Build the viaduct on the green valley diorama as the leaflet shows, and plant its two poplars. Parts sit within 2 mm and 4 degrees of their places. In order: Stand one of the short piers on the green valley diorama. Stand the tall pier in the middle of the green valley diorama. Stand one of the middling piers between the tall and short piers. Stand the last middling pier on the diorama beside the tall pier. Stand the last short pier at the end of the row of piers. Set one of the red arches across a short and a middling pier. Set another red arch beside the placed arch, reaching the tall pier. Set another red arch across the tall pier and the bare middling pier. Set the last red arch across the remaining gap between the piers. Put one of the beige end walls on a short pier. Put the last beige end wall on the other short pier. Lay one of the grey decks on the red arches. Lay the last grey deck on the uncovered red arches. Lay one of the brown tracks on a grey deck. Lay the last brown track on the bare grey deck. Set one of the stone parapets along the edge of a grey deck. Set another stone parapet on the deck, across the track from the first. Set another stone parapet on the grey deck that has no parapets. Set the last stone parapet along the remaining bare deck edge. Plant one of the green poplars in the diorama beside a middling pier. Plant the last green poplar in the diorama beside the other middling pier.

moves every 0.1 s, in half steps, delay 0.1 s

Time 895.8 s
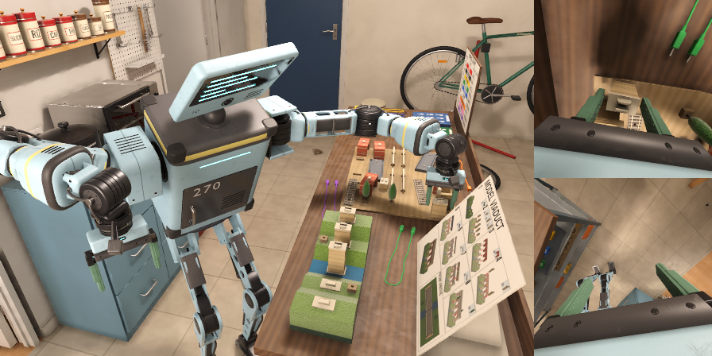C529 R421648410500600501416500446110e352585443 L638687524500600500407500537062e587630582

L500500500500500500460
L500500500500500500490
L500500500500500500490
L500500500500500500490
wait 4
L500488500
L500472500
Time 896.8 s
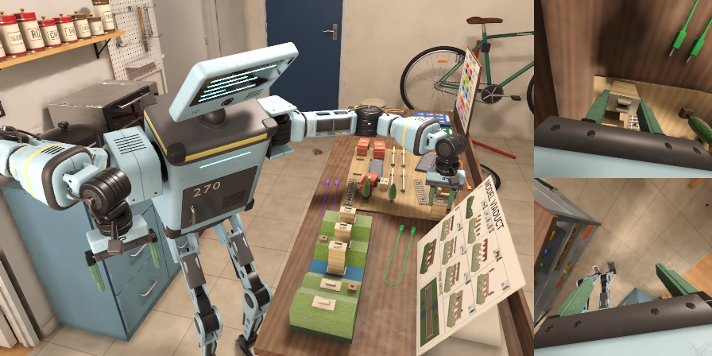C529 R421648410500600501416500446110e352585443 L638687524500600500407500537046e587630582

L498444498
L492420494
L474414478
L454422460
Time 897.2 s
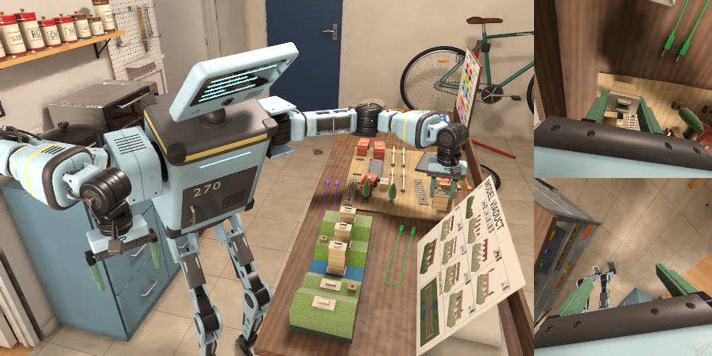C529 R421648410500600501416500446110e352585443 L637673523500600500407500537046e587626581

L436442445e502480486
L423460435
L419476431
L417484429498498502500
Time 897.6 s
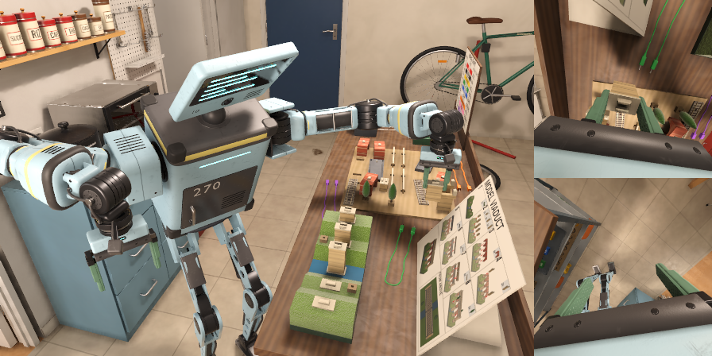C529 R421648410500600501416500446110e352585443 L622662511500600500407500537046e588623577

L417488429
L417488429
L415488429e502490452
L415486429e500484446
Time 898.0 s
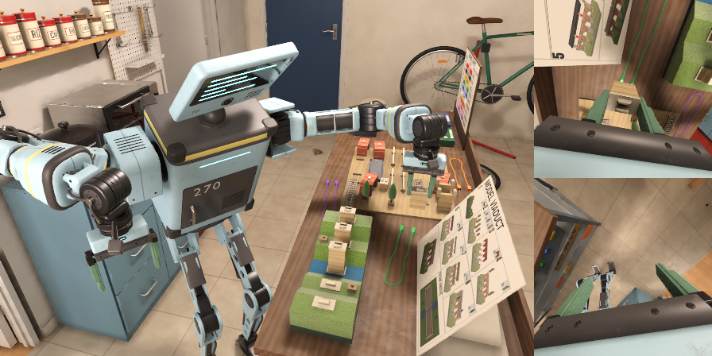C529 R421648410500600501416500446110e352584443 L604660496500600500407500536046e588623568

L417486429500498500500
L417490431
L417488431
L417486429
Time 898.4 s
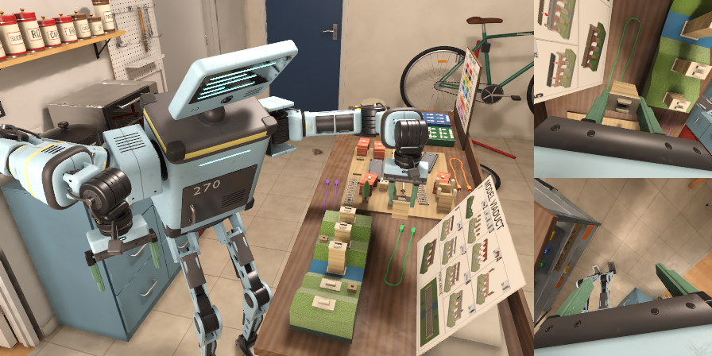C529 R421648410500600501416500446110e352584443 L586657481500600500406500535046e587621554

L417486429e483484422
L417486429e479480426
L417486431
L415486431498498500500
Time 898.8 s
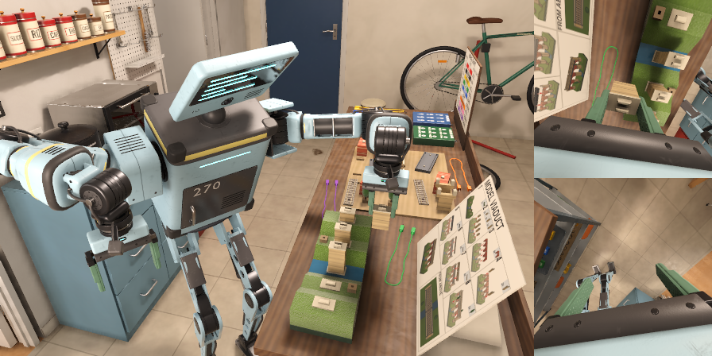C529 R421648410500600501416500446110e352585443 L568654466500600500406500535046e583618537

L415488429
L417488429
L417492429
L417500431e447488428
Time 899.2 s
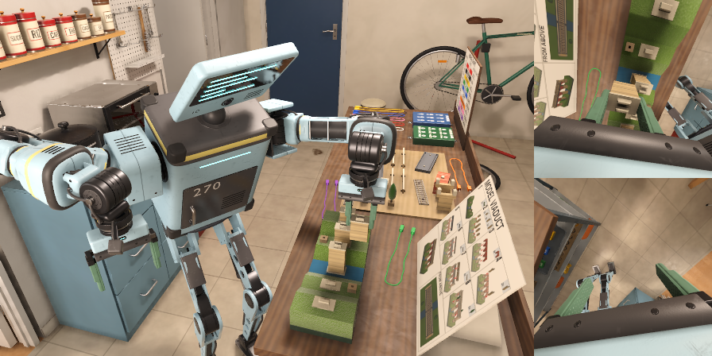C529 R421648410500600501416500446110e352585443 L550652450500600500406500534046e573616519

L421520435e447498434
L432542443e454516444
L458572462e474534466
L482580482e492538486
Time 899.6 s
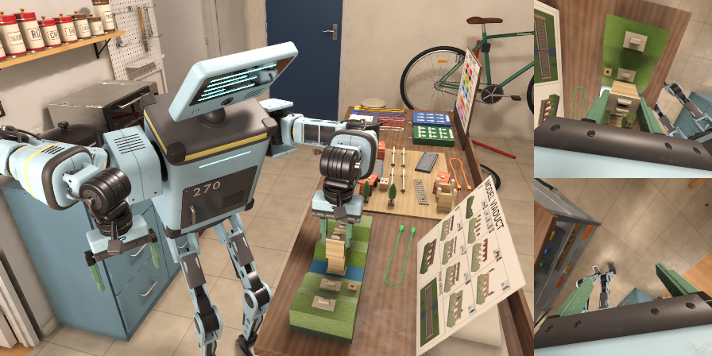C529 R421648410500600501416500446110e352585443 L534658437500600500406500534046e563618507

L496566496
L500544500
L502524500
L500512502
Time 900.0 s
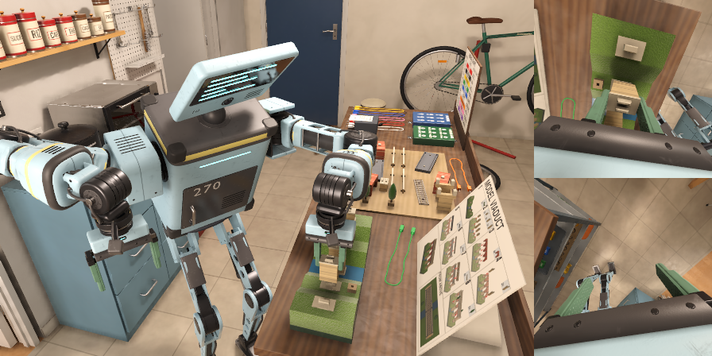C529 R421648410500600501416500446110e352585443 L533671436500600500406500534046e564624507

hold
hold
hold
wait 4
L504502504502498500500
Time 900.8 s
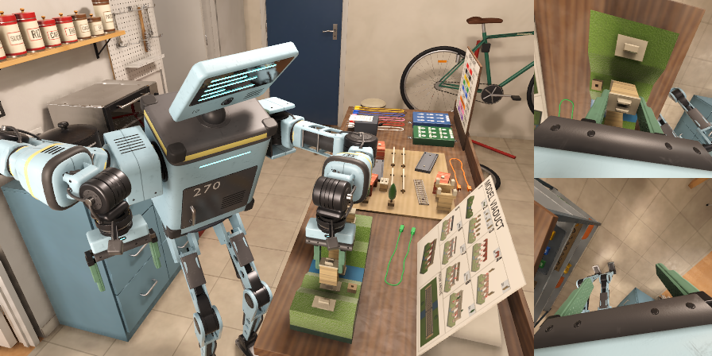C529 R421648410500600501416500446110e352585443 L533672436500600500406500534046e564624507

L508506510
L510510512502500502500
L508512510
L504512504
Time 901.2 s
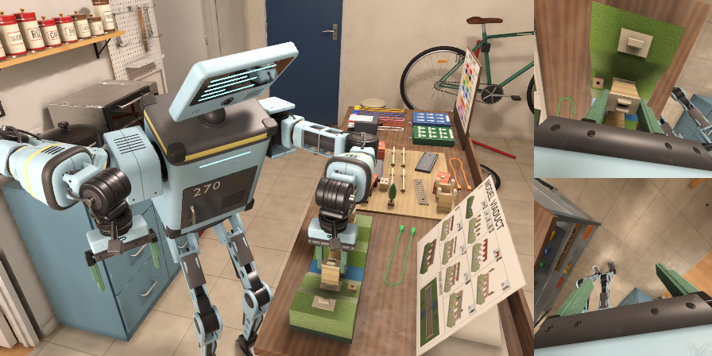C529 R421648410500600501416500446110e352585443 L535673438499600501406499534046e566626508

L500512500
L500512500
L500512500
L500510500
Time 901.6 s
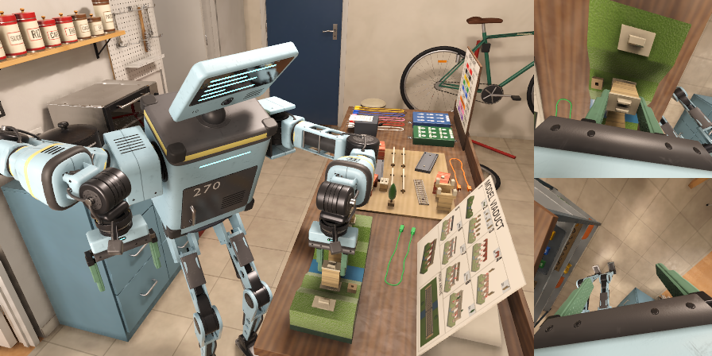C529 R421648410500600501416500446110e352585443 L535676438499600501406499534046e566627509

L500510500
L500508500
hold
hold
L500502500500500500515
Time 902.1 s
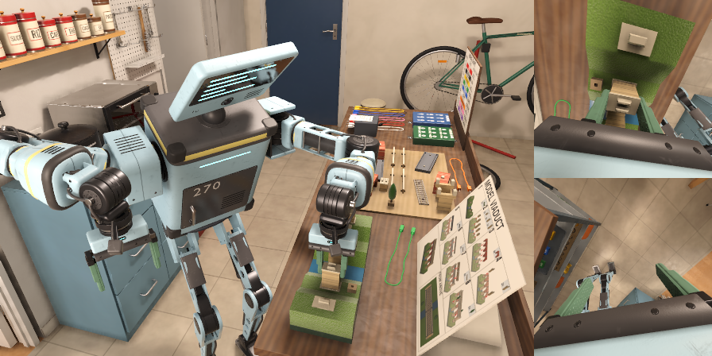C529 R421648410500600501416500446110e352585443 L535677438499600501406499534046e566628509

hold
hold
hold
L500492500
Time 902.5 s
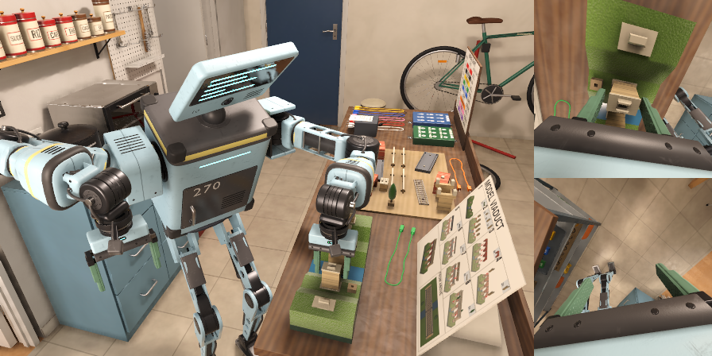C529 R421648410500600501416500446110e352585443 L535678438499600501406499534061e566628509

L500480500
L504460508
L512438522e514464516
L522436540500496500503
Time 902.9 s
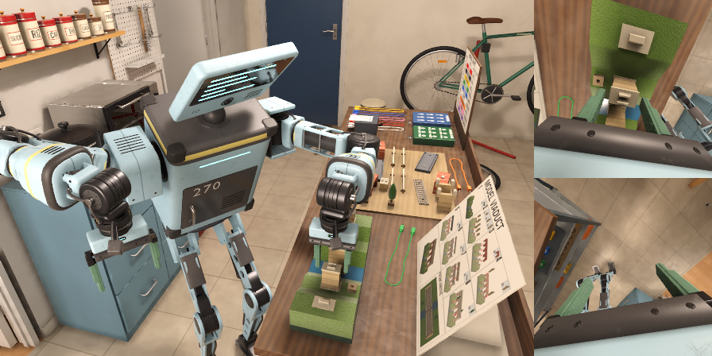C529 R421648409500600501416500446110e352585443 L536669440499600501406499534061e567623510

L530454558500488500500
L535476566500480500500
L535488564500470500500
L535498570502466500500
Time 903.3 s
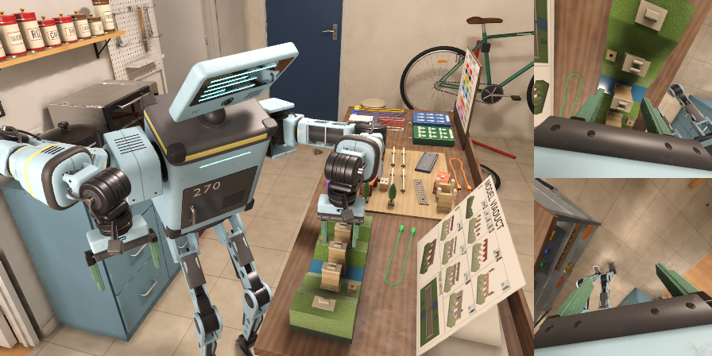C529 R421648410500600501416500446110e352585443 L543663453499600500402499520064e576621522

L543502586502466500500e543502582
L549506596500466500500e545504600
L553506600500466500500e539504606
L551506600502468502500e531506608
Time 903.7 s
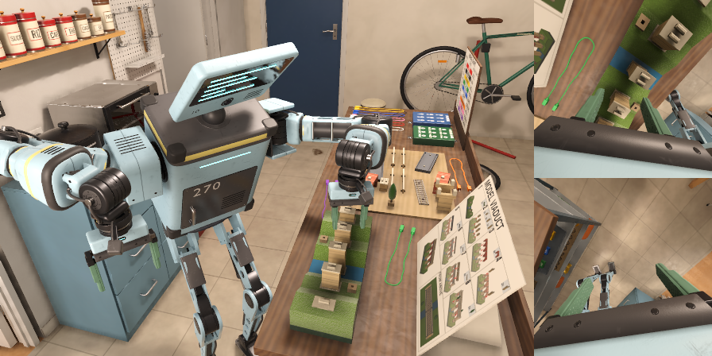C529 R421648410500600501416501446110e352585443 L553664473500600500400500494064e585622542

L551506600502468502500e523506610
L551508600500468500500e515510614
L553506600500468500500e505506612
L553504600502468500500
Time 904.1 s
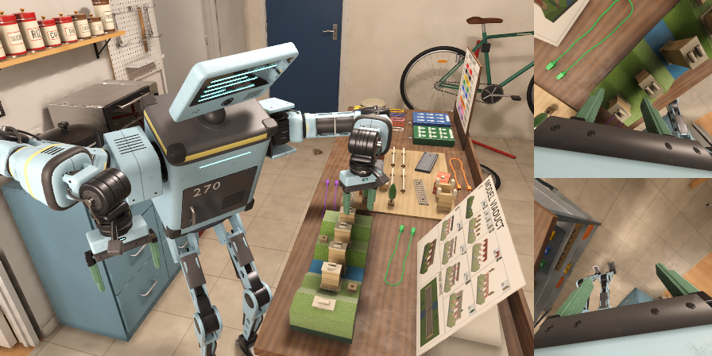C529 R421648410500600501416501446110e352584443 L564665495499600500405499470064e588623567

L551506598502466500500
L551508598500466500500
L551506600500468500500
L551506602502468500500
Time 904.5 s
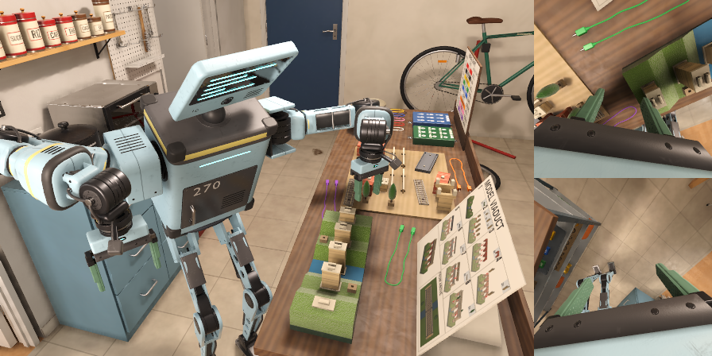C529 R421648410500600501416501446110e352584443 L575666516499600499415499447064e584625592

L551506600502468498500
L553506598502468498500
L553506600500468500500e451506586
L551506600500468500500e447510578
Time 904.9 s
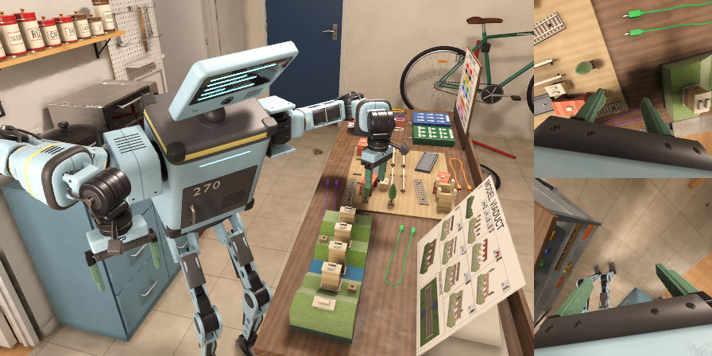C529 R421648410500600501416500446110e352584443 L587667537500600500430500428064e574625612

L551506600500468500500
L549506592502466500500
L541508580502464500500
L535512570502466498500
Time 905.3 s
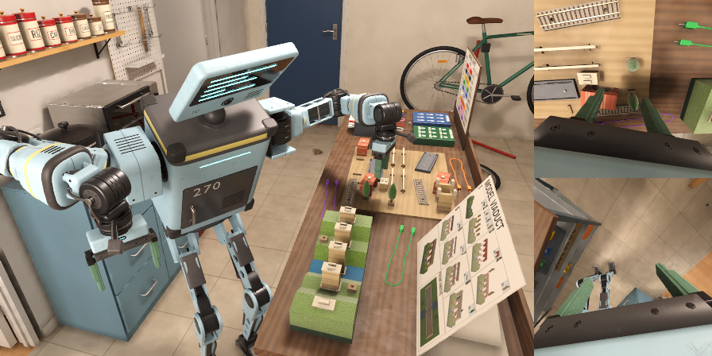C529 R421648410500600501416500446110e352585443 L597669557499600500450500413064e564626625

L535518566502472498500e466506532
L533534562500482500500
L528554556500492500500
L520560540
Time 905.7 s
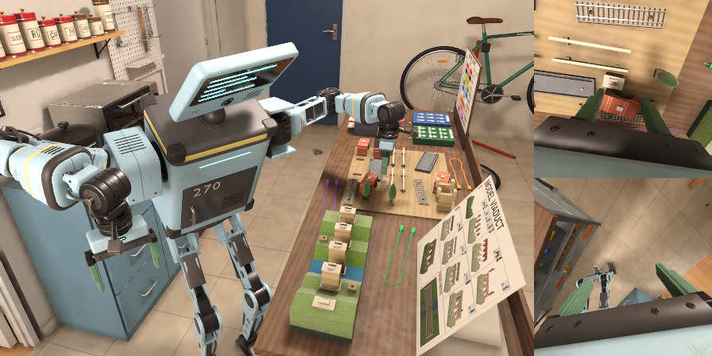C529 R421648410500600501416500446110e352585443 L604676570500600500464500407064e557626631

L510550518
L502534504
L500518500
L500506500
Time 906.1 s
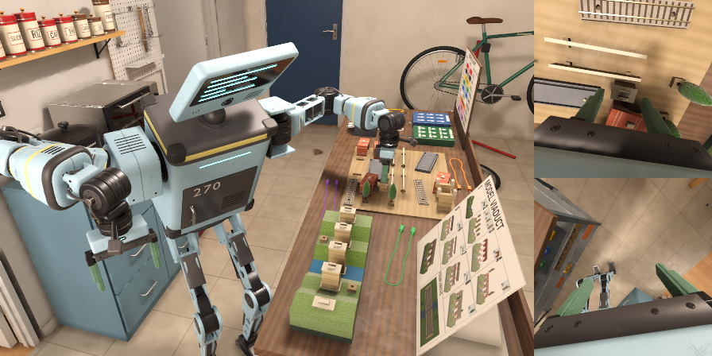C529 R421648410500600501416500446110e352585443 L605684572500600500464500407064e556626632

L500502500
hold
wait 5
L500510500
L500520500e502508498
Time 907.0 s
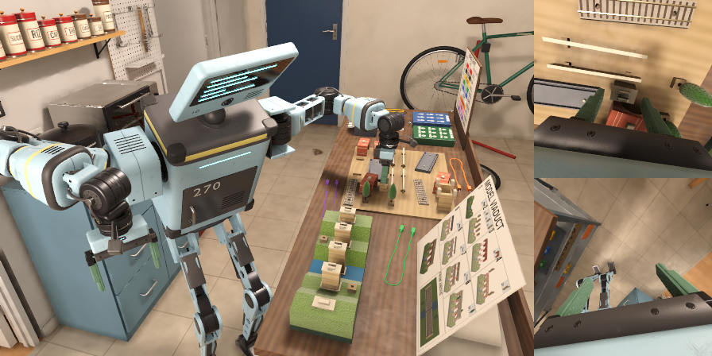C529 R421648410500600501416500446110e352585443 L605685572500600500464500407064e556626632

L500530500
L500536498498500502500
L498530500
L500518500
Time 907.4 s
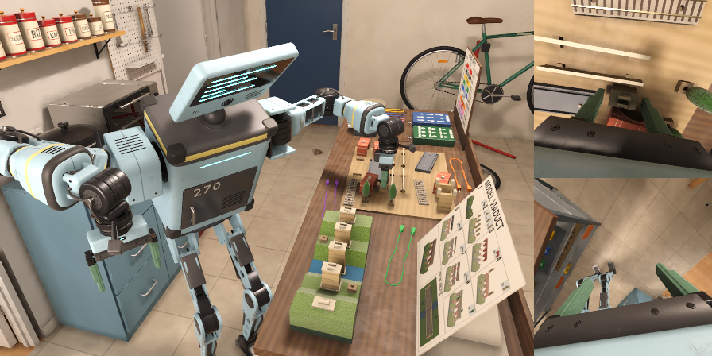C529 R421648410500600501416500446110e352585443 L605691572499600500464500407064e557627631

L500508500
hold
hold
L500500500500500500460
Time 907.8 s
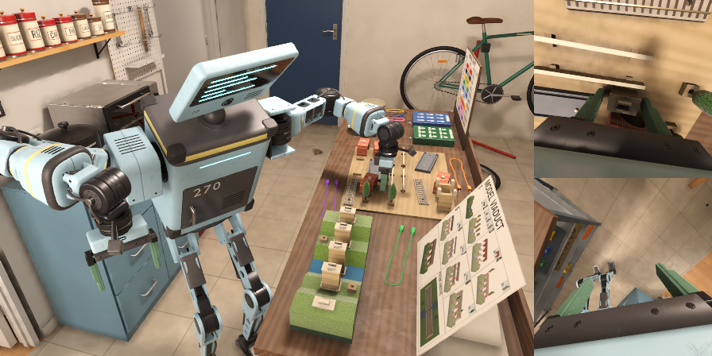C529 R421648410500600501416500446110e352585443 L605693572499600500464499407064e557627631

L500500500500500500460
L500500500500500500460
L500500500500500500490
L500500500500500500490
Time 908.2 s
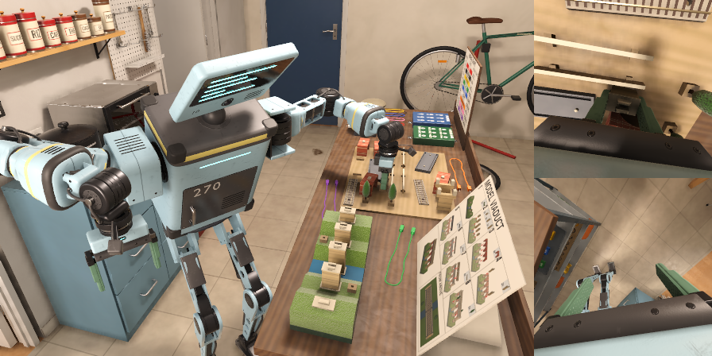C529 R421648410500600501416500446110e352585443 L605693572499600500464499407046e557627631

L500500500500500500490
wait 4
L500488500
L500470500
L500442500
L498418498e498502502
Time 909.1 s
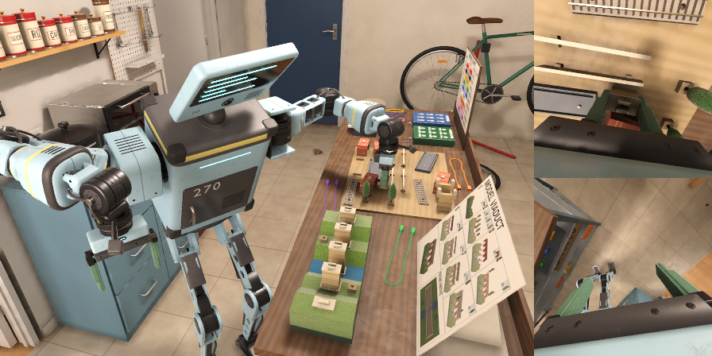C529 R421648410500600501416500446110e352585443 L605686572499600500464499407046e556626632

L494404490e504504498
L488404476e514500490
L478424454500506500500e528496476
L469446434500512500500e536500470
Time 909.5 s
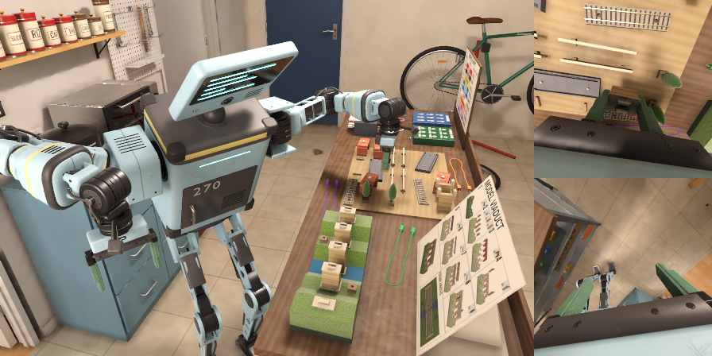C529 R421648410500600501416500446110e352585443 L602667567500600499462499407046e559626630

L463468426500522500500
L461482420500532500500
L457492412500532502500
L453494404500530500500
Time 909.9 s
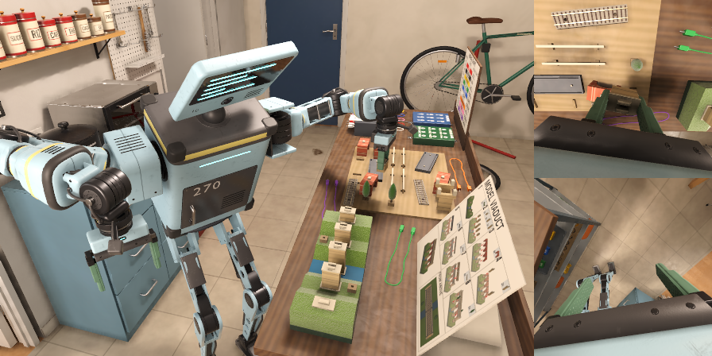C529 R421648410500600501416500446110e352584443 L594662550499600500445500417046e568625621

L451496400500528500500
L451496400500528500500
L451496400500528500500
L451496400500528500500
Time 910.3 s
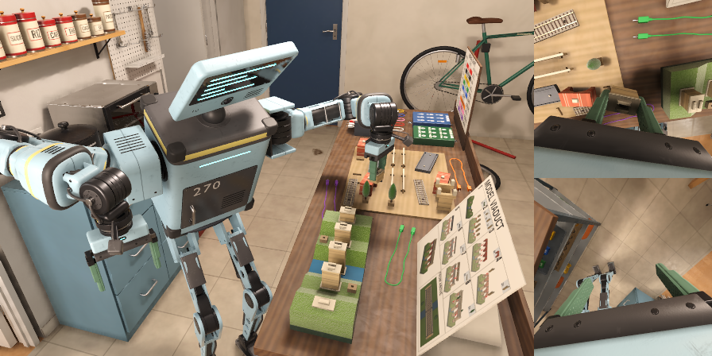C529 R421648410500600501416500446110e352584443 L583661529500600501428500430046e580624603

L451496400498526500500
L451496400498526500500
L451496402500528500500e527492394
L451496402500528500500e519490392
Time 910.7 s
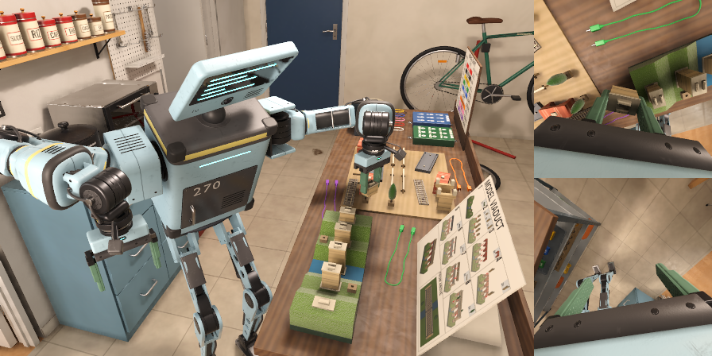C529 R421648410500600501416500446110e352584443 L572661507500600501416500446046e587624581

L451496400498528500500e511494392
L449496400498528500500e503496390
L451496400500528500500e495494390
L451496402500526500500e485492388
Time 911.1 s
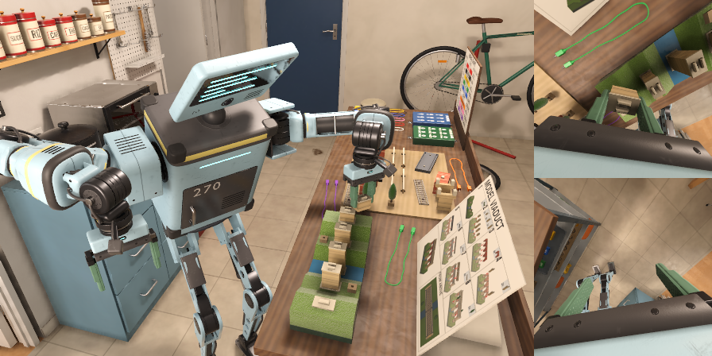C529 R421648410500600501416500446110e352585443 L562660486500600501406500465046e588622556

L451496400498526500500e479490396
L451496400498528500500
L451496402498528500500
L451496402498528498500
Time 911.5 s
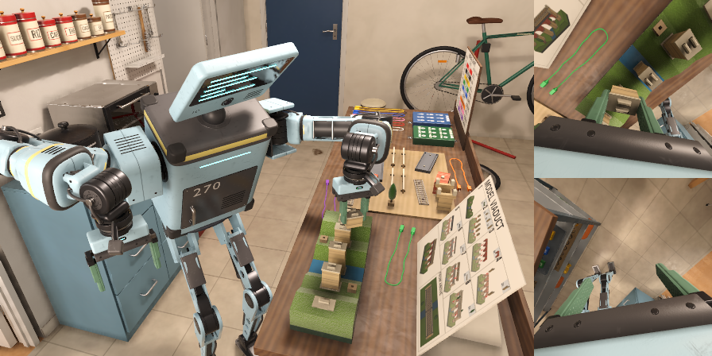C529 R421648410500600501416500446110e352585443 L551659465500600501401500485046e582621533

L451496402500528498500
L451496400500528500500
L451496400498528500500
L451498402498528500500e429486419
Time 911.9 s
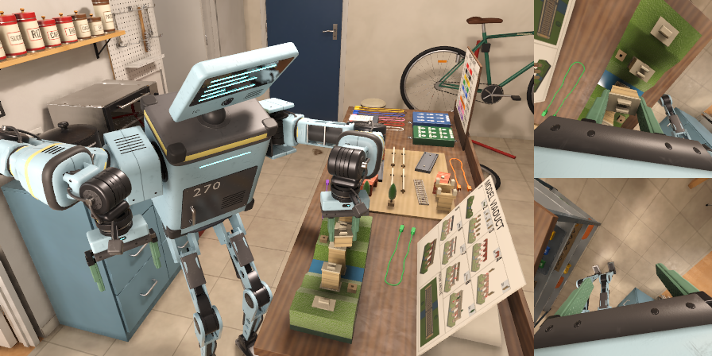C529 R421648410500600501416500446110e352585443 L540658443500600501400500506046e569620513

L455498410498530500500
L459500416498532500500
L465508424498528498500
L467518430498522498500
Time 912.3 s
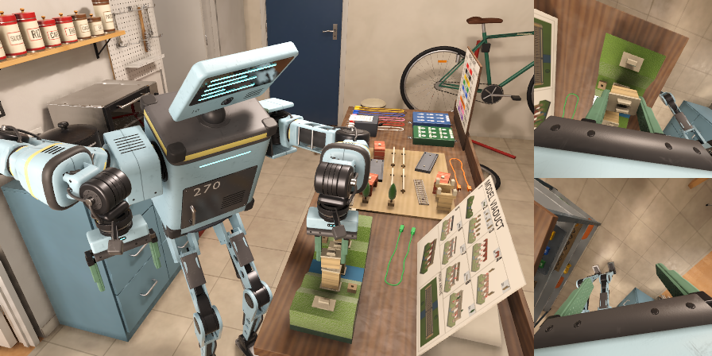C529 R421648410500600501416500446110e352584443 L530659425500600501404500528046e552618498

L471538438498514500500
L478556448
L490554470
L500542490
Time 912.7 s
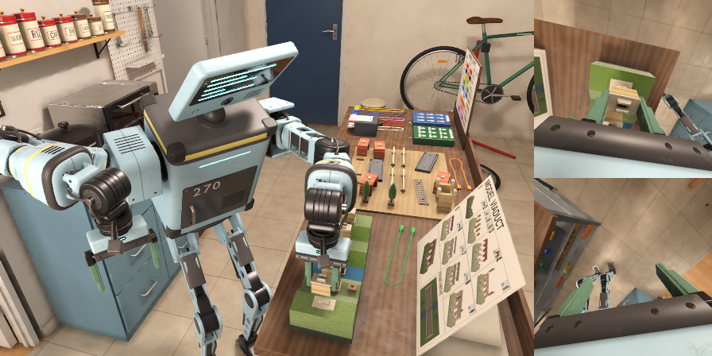C529 R421648409500600501416500446110e352584443 L525669415500600500406500534046e540622490

L504526500
L502512500
hold
L500502500
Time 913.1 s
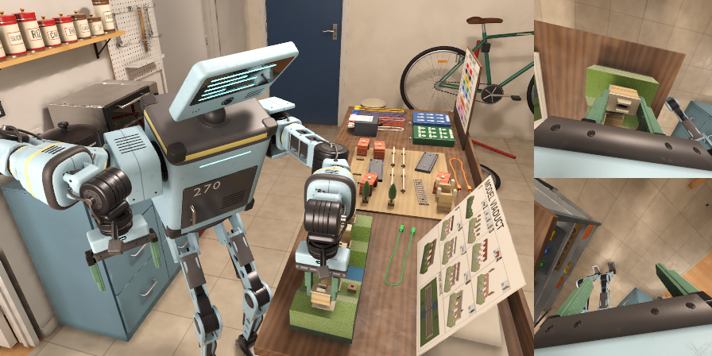C529 R421648410500600501416500446110e352584443 L525672414500600500406500534046e540624490

hold
hold
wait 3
L504502506502500500500
L508504512
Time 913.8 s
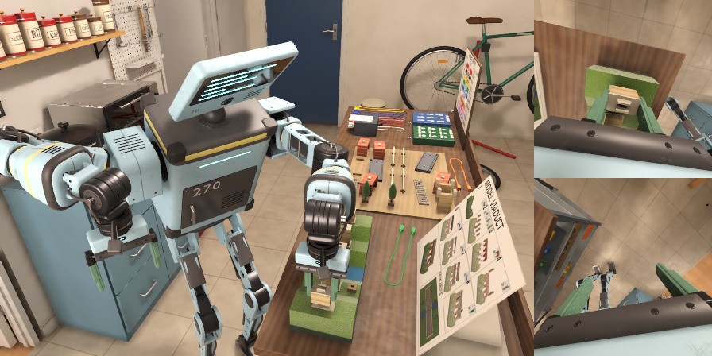C529 R421648410500600501416500446110e352584443 L525672415500600500406500534046e540624490

L510508514502498500500
L508510510
L504512506
L502512502
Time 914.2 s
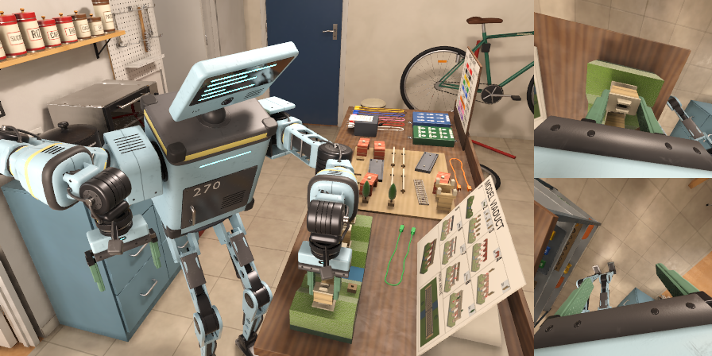C529 R421648410500600501416500446110e352584443 L527674417500600501406500533046e543626492

L500510500e502498500
L500510500
L500510500
L500512500
